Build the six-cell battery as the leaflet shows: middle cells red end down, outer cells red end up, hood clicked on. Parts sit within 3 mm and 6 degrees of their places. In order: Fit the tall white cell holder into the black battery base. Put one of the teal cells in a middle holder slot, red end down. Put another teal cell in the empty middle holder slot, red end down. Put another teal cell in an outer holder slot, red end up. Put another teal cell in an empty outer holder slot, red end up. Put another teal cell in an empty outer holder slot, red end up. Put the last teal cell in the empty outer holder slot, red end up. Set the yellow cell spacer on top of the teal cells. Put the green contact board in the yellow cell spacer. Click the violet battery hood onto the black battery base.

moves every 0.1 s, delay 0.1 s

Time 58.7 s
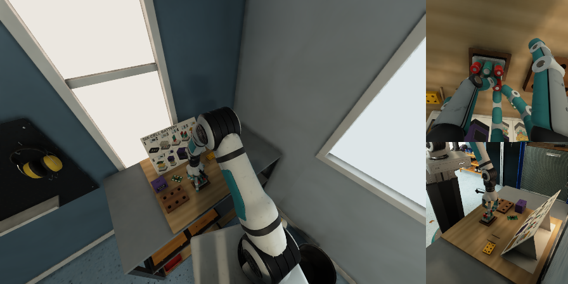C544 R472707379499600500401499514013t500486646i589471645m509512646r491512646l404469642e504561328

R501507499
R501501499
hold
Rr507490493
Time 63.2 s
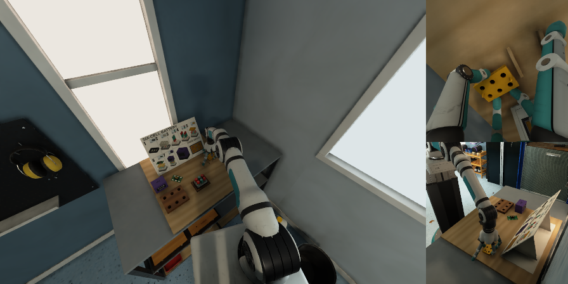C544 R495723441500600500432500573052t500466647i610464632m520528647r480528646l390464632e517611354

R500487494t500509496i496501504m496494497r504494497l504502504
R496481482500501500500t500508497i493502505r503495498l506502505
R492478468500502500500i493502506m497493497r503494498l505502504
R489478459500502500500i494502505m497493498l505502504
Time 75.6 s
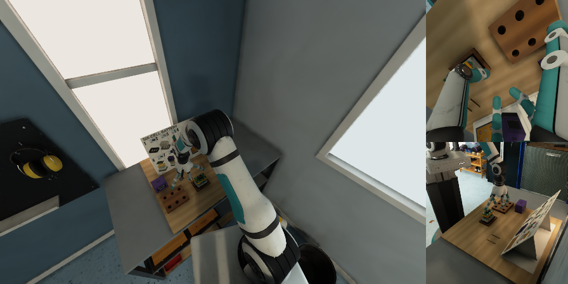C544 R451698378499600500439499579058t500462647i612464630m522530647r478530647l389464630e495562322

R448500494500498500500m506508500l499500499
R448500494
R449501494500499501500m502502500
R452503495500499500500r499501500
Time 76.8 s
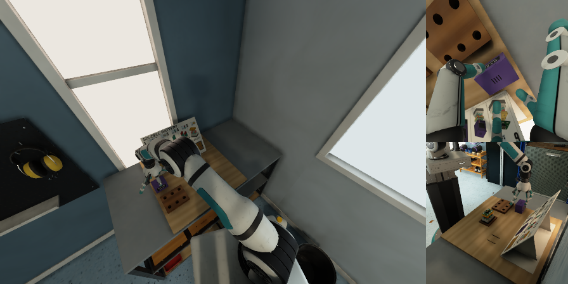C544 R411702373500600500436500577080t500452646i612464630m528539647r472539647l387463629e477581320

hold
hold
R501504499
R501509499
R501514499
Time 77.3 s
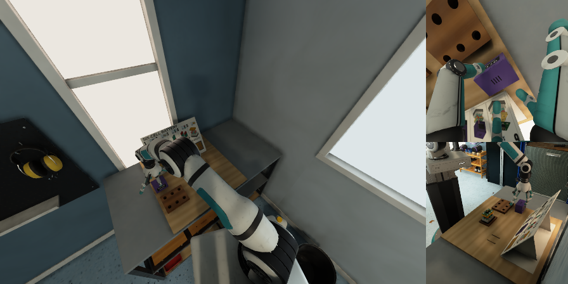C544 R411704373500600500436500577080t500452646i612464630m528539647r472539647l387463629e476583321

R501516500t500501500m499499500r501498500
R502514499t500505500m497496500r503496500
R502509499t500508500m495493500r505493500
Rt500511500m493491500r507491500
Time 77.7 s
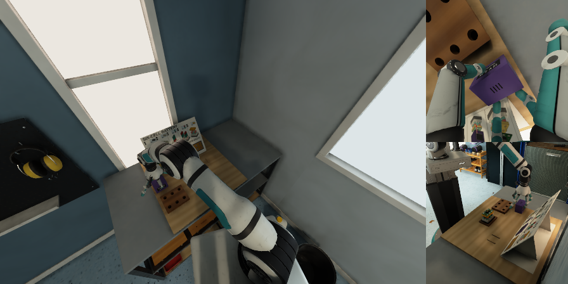C544 R411710373500600500436500577072t500456646i612464630m526536647r474535647l387463629e475587321

R501500499t500502499m498498499r502498499
Rt500506498i497501502m496495498r504495498l503501503
Rt500511496i494502505m495492497r506492497l505502505
Rt500514496i494502505m494491497r506490497l506502505
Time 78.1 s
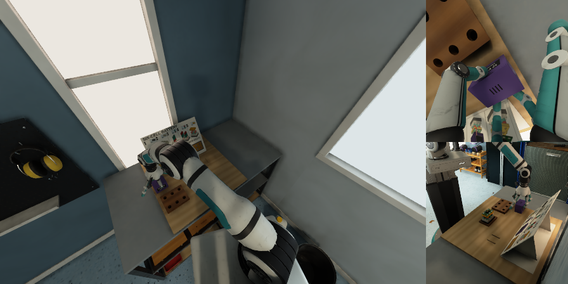C544 R411711373500600500436500577061t500461646i609464632m523531646r478531646l389464631e475587322

Rt500512496i494502505l506502505
R502497500t500513496i494502505m494491497l506502505
R504492500i494502504r505490497l506502505
R508485500i494502504m495490497l506502504
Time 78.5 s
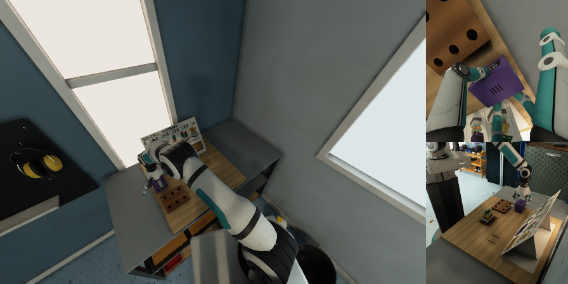C544 R411710373500600500436500577060t500462646i603467637m522531646r478531646l396466637e475586321

R522479501500501500500t500512496i494502504l506502504
R537476503i493502504m496490497l506502504
R547476504i493502504l506502504
R551478504499501500500i493502504
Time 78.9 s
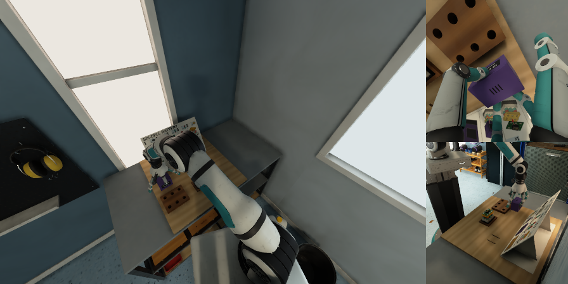C544 R425701375499600500437499578060t500462646i595469642m522531646r478531646l403469642e483573321

R552480504i494502503r504490497
R552480505
R552480504500501499500
R552481504
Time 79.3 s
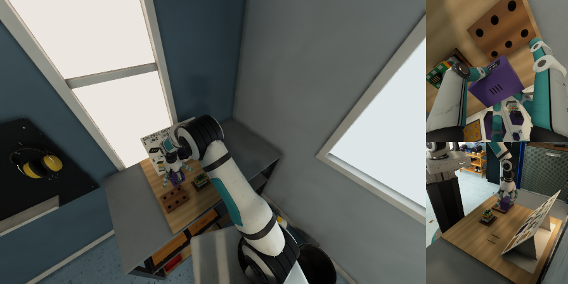C544 R447692377499600500438500578060t500462646i589471645m522531646r478530646l406470643e496559321

R552481504
R552482505500501500500
R551486505
R547492504500501499500
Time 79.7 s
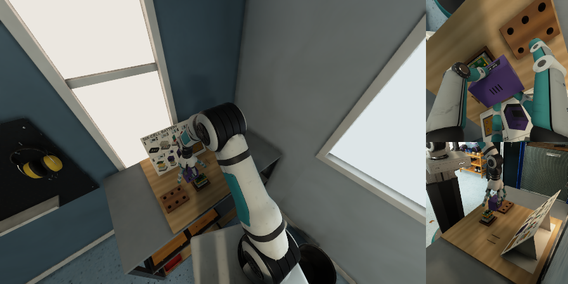C544 R469685380499600500439499579060t500462646i589471645m522531646r478530646l406470644e508550319

R532501502
R516507501
R506506500t500513496m497490498r503490497
R503502499
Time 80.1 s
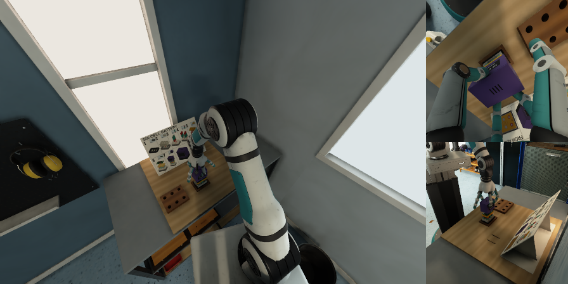C544 R478687381499600500439500579060t500462646i589471645m522531646r478530646l406470644e512550320

hold
hold
hold
R500505500
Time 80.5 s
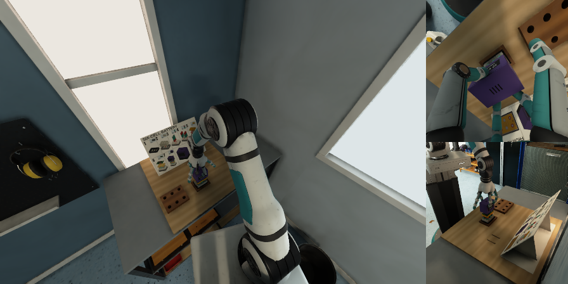C544 R479687381500600500439500579060t500461646i589471645m522530646r478530646l406470644e512550320

R500511501499500500500
R500513500
R501513500
R501518499
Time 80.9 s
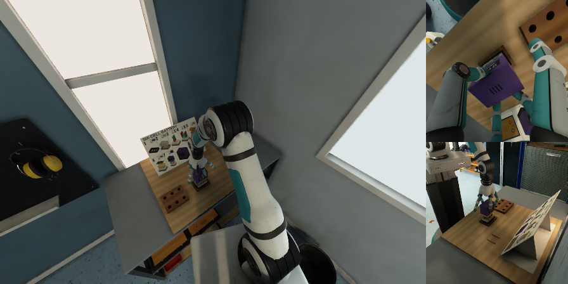C544 R478692381500600499439501579060t500461646i589471645m522530646r478530646l406470644e511552322

R501523499
R501521499
R501515499
R501512499m498490496r503489497
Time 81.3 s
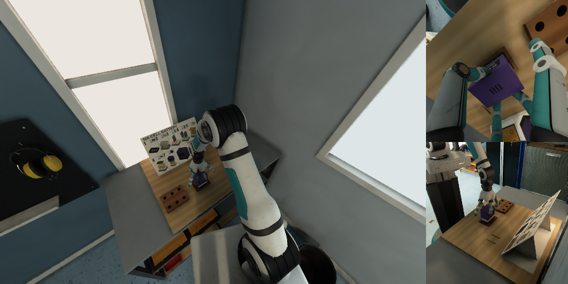C544 R478702381500600499439501579060t500461646i589471645m522530646r478530646l406470644e508558327

R501511499
R501506499
hold
hold
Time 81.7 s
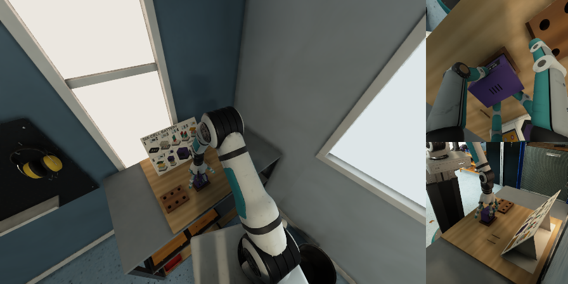C544 R478706381500600499439501579060t500461646i589471645m522530646r478530646l406470644e507560329

R502501499t500517494m497488497r503488497
R501504499t500522491m494484495r506484494
R501505499
R502507499t500522491r507483494
R502509499m494484494r506484494
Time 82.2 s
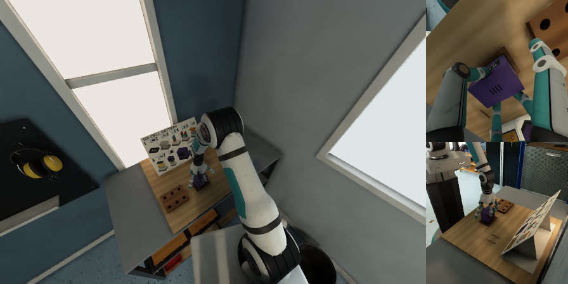C544 R478706381500600499439501579059t500462646i589471645m522530646r478529646l406470644e506561330

R501511498t500521492m489486494r511486494
hold
R502509498
R502508499500500501500
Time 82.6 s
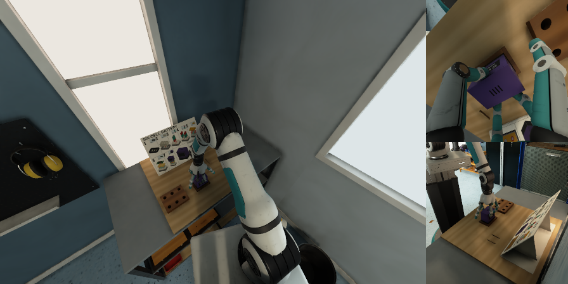C544 R478707382500600499439501579057t500463645i589471645m520531645r480530645l406470644e506562331

hold
hold
R501503499
R501498499
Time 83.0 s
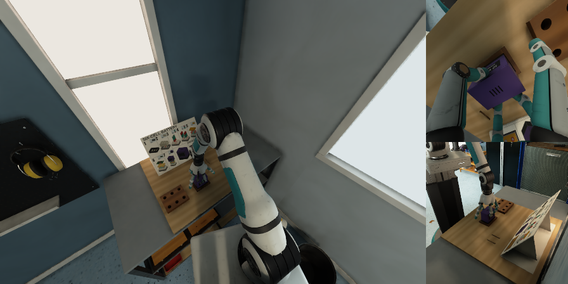C544 R478707382499600499439501580057t500463645i589471645m519531645r481530645l406470644e506562331

R501494499
R501490499
hold
R502494499
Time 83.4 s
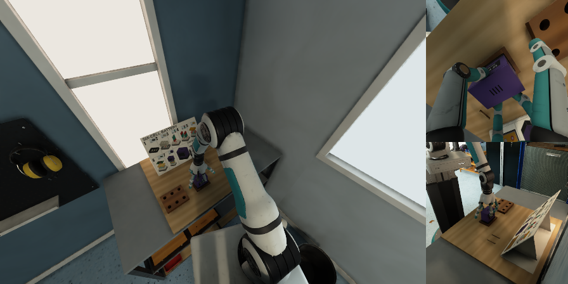C544 R478705381499600499439501579057t500462646i589471645m519531646r481531646l406470644e507559328

hold
hold
R501500499
R501503499
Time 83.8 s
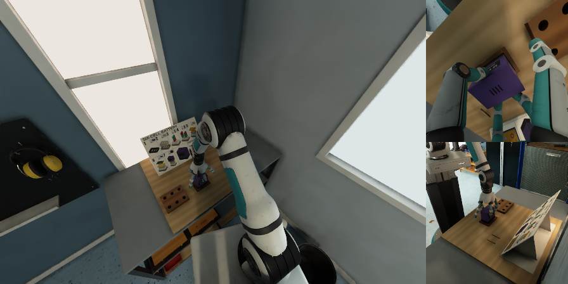C544 R478704381499600499439500579057t500462646i589471645m519531646r481531646l406470644e508559328

R501504499
R501503499
hold
R501499499
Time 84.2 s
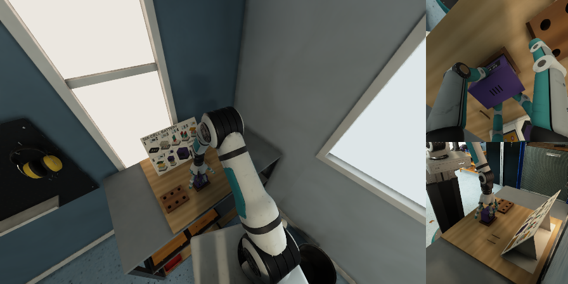C544 R478706381499600499439500579057t500463646i589471645m519531646r481531646l406470644e507561329

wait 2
R501501499t500511496m496492497r504492497
Rt500499500m500499500r500499500
Rm500501500r500501500
Rt500499500
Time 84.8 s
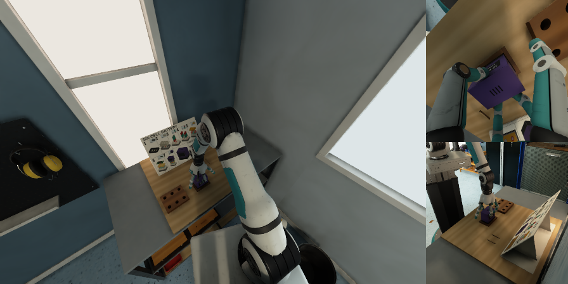C544 R478707381499600499439501579060t500461646i589471645m520532646r480532646l406470644e507561330

Rm501500500r499500500
Rt500499500m501500500r499500500
Rt500495500i502500499m504504500r496504500l499500499
Rt500492500i511496494m507505500r493506500l490497493
Rt500495500i516495491m508505500r492505500l489496492
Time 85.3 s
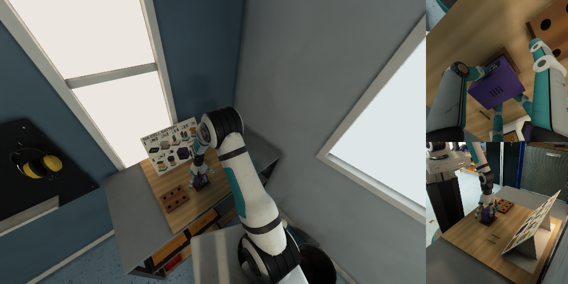C544 R478707381499600499439500579064t500459646i589471645m521534646r479534646l406470644e507561329

Rm504502500r496502500l487496491
R501495500i512496491m501500501l489496491
R501488500i509497492l492497493
R502476498l495498495
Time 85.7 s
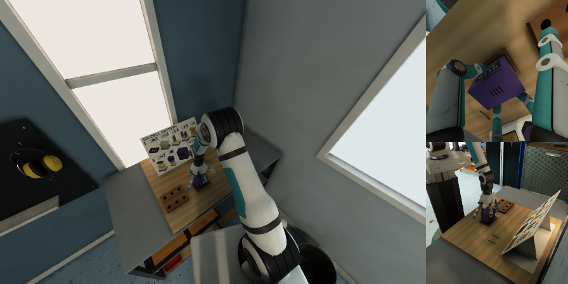C544 R478706381499600499439500579077t500454646i605466636m527538646r473538646l393465634e507561329

R503463495i505499496
R504458487
R506460478501500499500i501500499
R507469475l499500500
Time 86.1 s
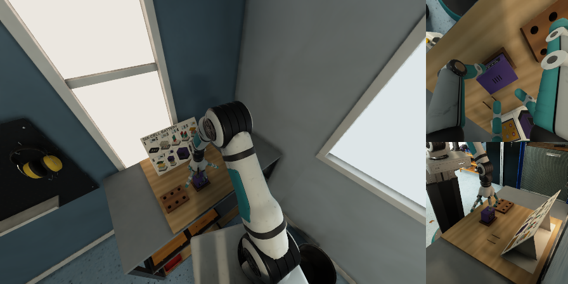C544 R479690377499600499439500579076t500454646i613464629m527537647r473538646l388463629e512548318

R506480481
R505490489i503498497
Ri504498496
R501499498
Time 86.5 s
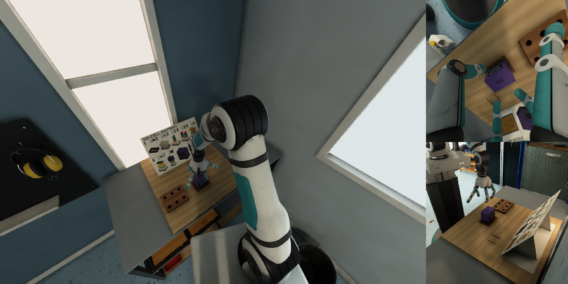C544 R481683370500600500439500579076t500454646i610464632m527537647r473538646l387463629e515543312

Ri501500499
R501499499
hold
hold
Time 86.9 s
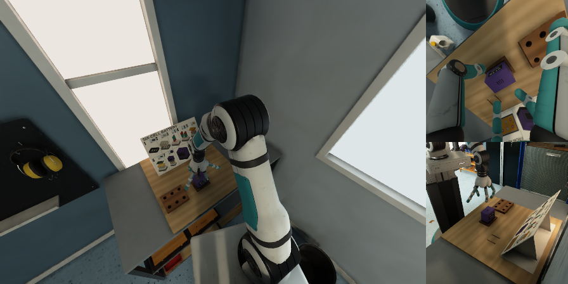C544 R481683370500600500439500579076t500454646i613463629m527537647r473538646l387463629e515543312

hold
hold
hold
hold
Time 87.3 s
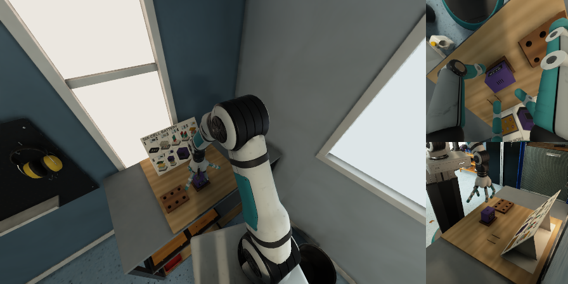C544 R481683370500600500439500579076t500454646i613463629m527537647r473538646l387463629e515543312

hold
hold
hold
hold
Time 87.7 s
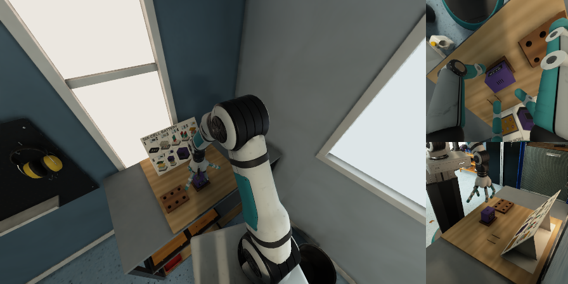C544 R481683370500600500439500579076t500454646i613463629m527537647r473538646l387463629e515543312

done
